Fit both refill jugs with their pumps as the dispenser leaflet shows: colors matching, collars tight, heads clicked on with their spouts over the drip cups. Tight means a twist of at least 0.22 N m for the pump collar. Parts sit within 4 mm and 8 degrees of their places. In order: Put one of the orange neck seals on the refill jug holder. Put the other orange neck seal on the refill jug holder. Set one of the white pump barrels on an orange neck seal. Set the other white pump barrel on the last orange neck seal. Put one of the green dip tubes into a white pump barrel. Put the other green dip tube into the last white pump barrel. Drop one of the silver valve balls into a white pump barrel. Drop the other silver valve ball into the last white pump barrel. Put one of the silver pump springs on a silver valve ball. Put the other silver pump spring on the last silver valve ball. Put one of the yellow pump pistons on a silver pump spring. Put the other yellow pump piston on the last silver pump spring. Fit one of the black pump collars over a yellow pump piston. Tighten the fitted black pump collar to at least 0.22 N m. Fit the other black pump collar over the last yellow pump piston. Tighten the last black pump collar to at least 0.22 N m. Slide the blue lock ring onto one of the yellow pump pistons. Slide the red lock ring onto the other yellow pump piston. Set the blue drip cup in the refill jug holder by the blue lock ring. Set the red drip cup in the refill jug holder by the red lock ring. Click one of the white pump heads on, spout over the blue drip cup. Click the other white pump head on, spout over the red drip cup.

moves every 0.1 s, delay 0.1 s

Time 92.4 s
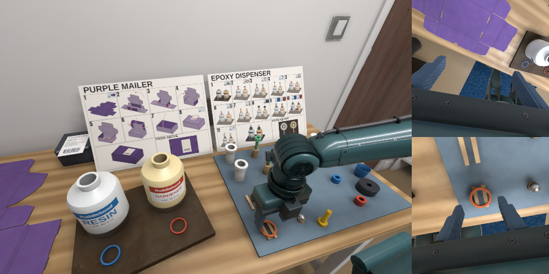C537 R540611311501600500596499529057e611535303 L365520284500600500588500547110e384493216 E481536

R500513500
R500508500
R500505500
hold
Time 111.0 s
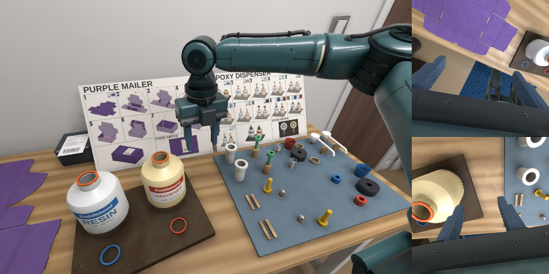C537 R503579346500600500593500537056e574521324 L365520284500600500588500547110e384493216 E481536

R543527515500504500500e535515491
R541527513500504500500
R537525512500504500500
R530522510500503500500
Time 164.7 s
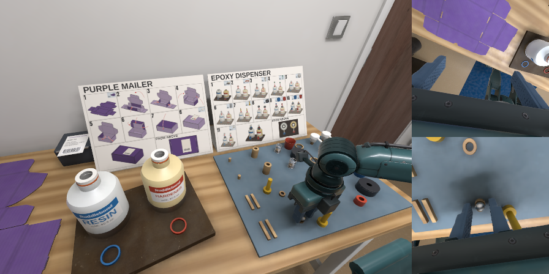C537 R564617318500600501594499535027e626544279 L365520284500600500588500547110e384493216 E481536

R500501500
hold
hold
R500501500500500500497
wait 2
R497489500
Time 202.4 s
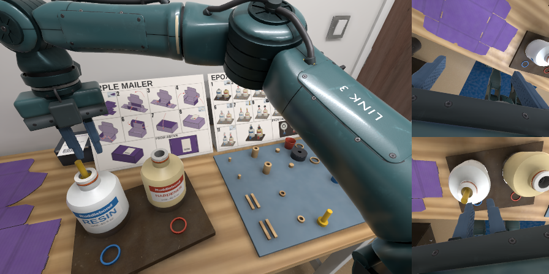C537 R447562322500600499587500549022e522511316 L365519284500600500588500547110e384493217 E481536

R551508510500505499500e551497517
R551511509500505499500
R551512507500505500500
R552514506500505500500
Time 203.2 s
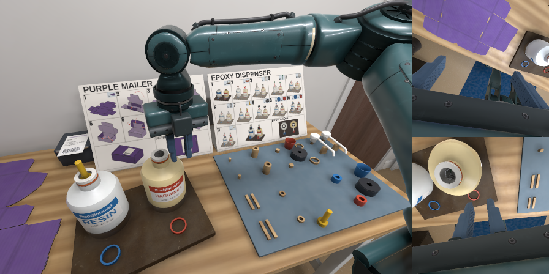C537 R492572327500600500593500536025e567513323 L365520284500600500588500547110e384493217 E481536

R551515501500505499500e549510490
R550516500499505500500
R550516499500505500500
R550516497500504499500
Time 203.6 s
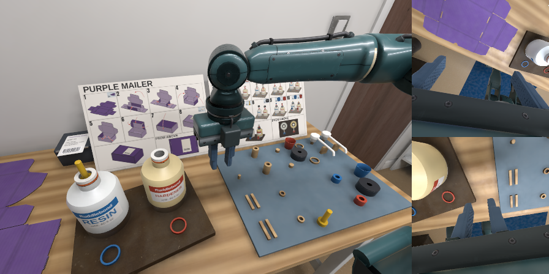C537 R511578327500600500596500530025e583518319 L365520284500600500588500547110e384493217 E481536

R550515496500504499500
R550515495500505499500
R550515494500505500500
R549515493500505500500
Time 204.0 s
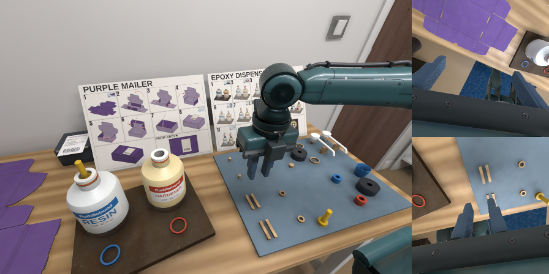C537 R536586325500600500598500522025e608529305 L365520284500600500588500547110e384493217 E481536

R549515492500505499500
R549516491500504499500
R549516490500504500500
R547516489500504500500
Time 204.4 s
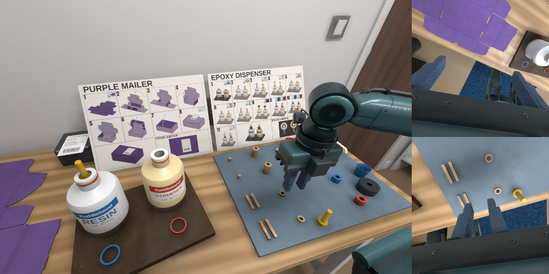C537 R555592322500600501599500516025e620538290 L365520284500600500588500547110e384493217 E481536

R543514489500503499500
R537513491e511523458
R530511493e506519467
R521508495500500500500
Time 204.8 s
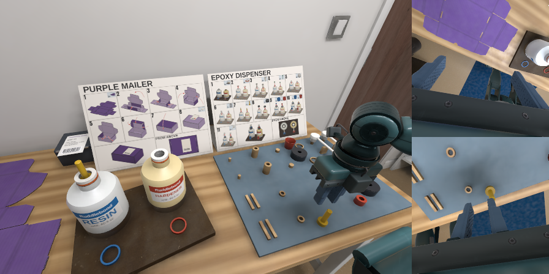C537 R574599317500600501599500513025e629550266 L365520284500600500588500547110e384493217 E481536

R511504497
hold
hold
hold
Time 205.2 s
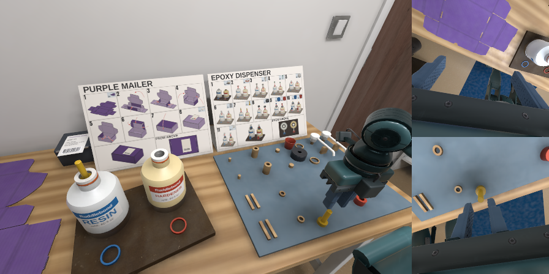C537 R577600316500600501599500513025e629551262 L365520284500600500588500547110e384493216 E481536

hold
R500508499
R500517499500501500500
R501521499
R501520500
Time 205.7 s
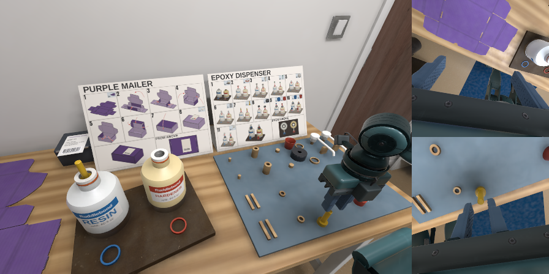C537 R577603316500600501599500512025e629551262 L365520284500600500588500547110e384493217 E481536

R500517500
R500513500
R500508500
R499504500
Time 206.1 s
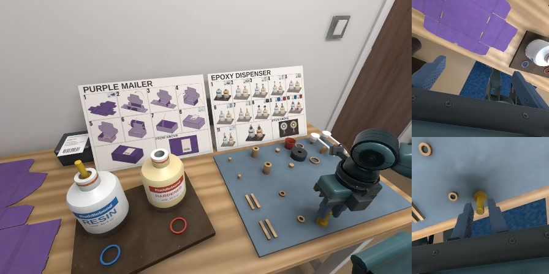C537 R577611316501600501599499512025e629550262 L365520284500600500588500547110e384493216 E481536

hold
R500500500
R500500500500500500483
hold
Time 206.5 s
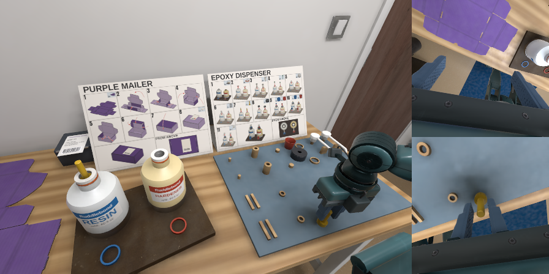C537 R577612316500600501599499512025e629550262 L365520284500600500588500547110e384493216 E481536

hold
hold
hold
hold
R497489502500499500496
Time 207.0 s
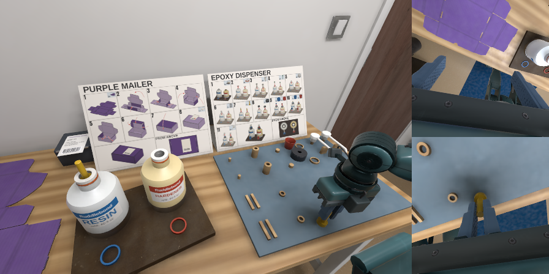C537 R577612316500600501599500512011e629550262 L365520284500600500588500547110e384493217 E481536

R492477504
R479474510500498500500
R468476517500496500500
R462477520499495500500
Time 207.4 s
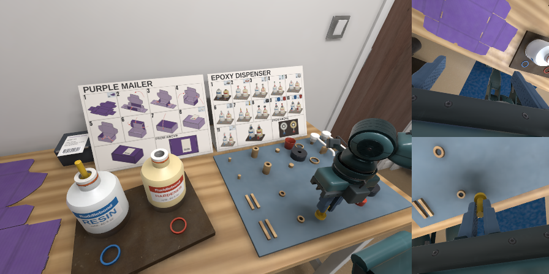C537 R571603319500600501599499515011e627546274 L365520284500600500588500547110e384493217 E481536

R459477520499496500500
R457478519500496500500
R455478518500495501500e472471545
R455478516500495501500
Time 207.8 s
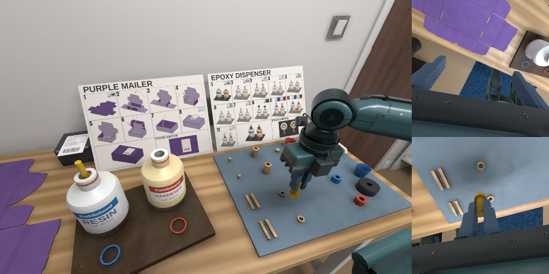C537 R555594327501600500598499520011e620538291 L365520284500600500588500547110e384493216 E481536

R455477514500495500500
R455478512500495500500
R454478511500495501500
R454478510500496501500
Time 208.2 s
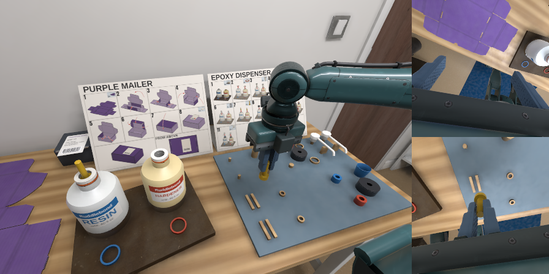C537 R535584333501600500596499528011e605526307 L365519284500600500588500547110e384493217 E481536

R454478508500496500500
R453479506500495500500e458480519
R452479505500495501500e457481515
R452479503500495501500e456484512
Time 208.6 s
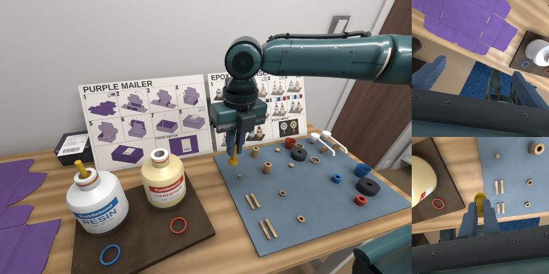C537 R515575337501600499594499534011e586518318 L365520284500600500588500547110e384493216 E481536

R452480501500495500500e455487510
R451482499501495500500e454489508
R452486498500496501500e454491505
R454491497500497501500
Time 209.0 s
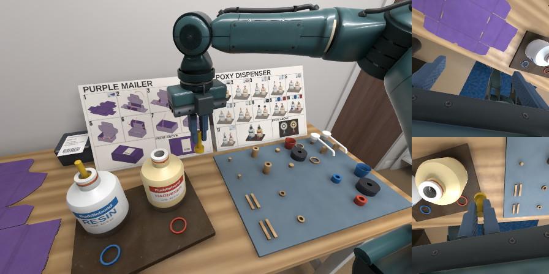C537 R493566338501600499591499541011e566511322 L365520284500600500588500547110e384493217 E481536

R459496496500497501500
R466500496
R475501497
R487501498
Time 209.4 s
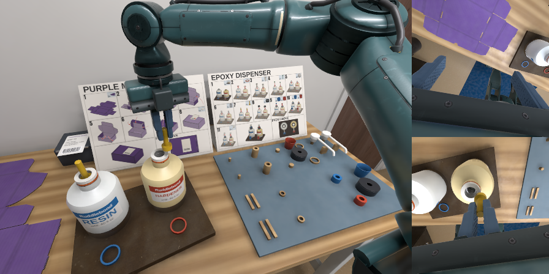C537 R475564336500600499589500545011e549510323 L365520284500600500588500547110e384493217 E481536

R496501500
hold
hold
hold
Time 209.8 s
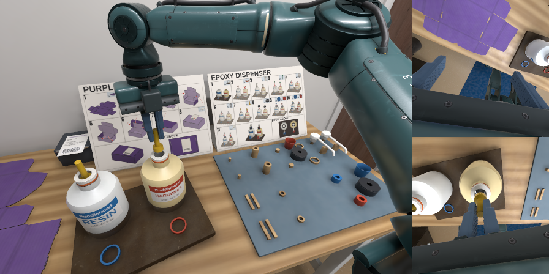C537 R472564336500600499589501545011e546511323 L365520284500600500588500547110e384493217 E481536

R500502500
R500504501
R500506501
R500506501
R500504500
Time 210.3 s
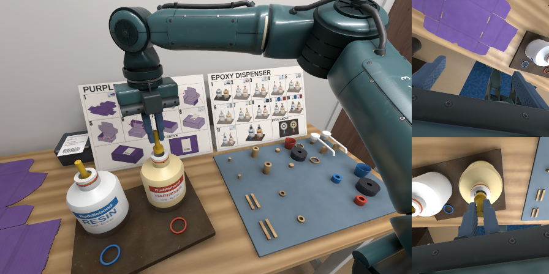C537 R472566336500600499589501545011e546511323 L365520284500600500588500547110e384493217 E481536

R500503500
R500503500
R500504500
R500504500
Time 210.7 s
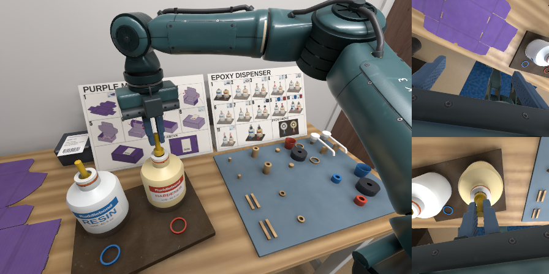C537 R472567336500600499589501545011e546512324 L365520284500600500588500547110e384493217 E481536

R500503500
R500504500
R500505500
R500505500
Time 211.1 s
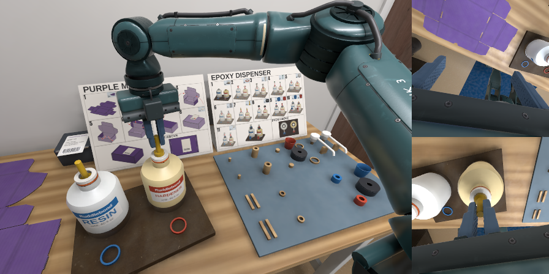C537 R472569336500600499589501545011e546513324 L365520284500600500588500547110e384493217 E481536

R500505500e499498499
R500506500e499498499
R500505500e500502501
R500504500
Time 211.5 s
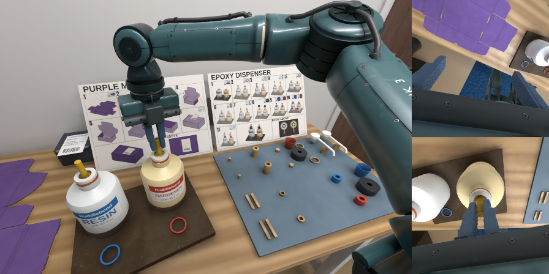C537 R472571336500600499589501545011e546513324 L365519284500600500588500547110e384493217 E481536

R500502500
hold
hold
R500501500500500500511
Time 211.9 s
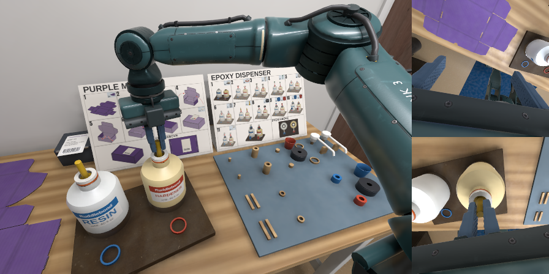C537 R472572336500600499589501545011e546514324 L365520284500600500588500547110e384493217 E481536

hold
hold
hold
R500492500
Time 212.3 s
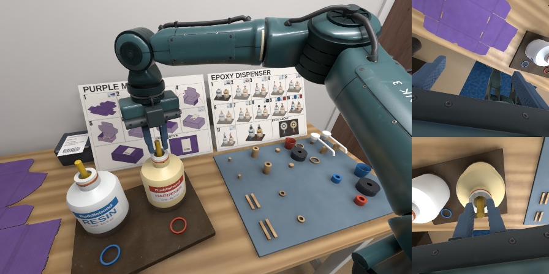C537 R472572336500600499589501545022e546514324 L365520284500600500588500547110e384493217 E481536

R500479500
R508473503500500500505
R523476509
R537486515500499500506e532494498
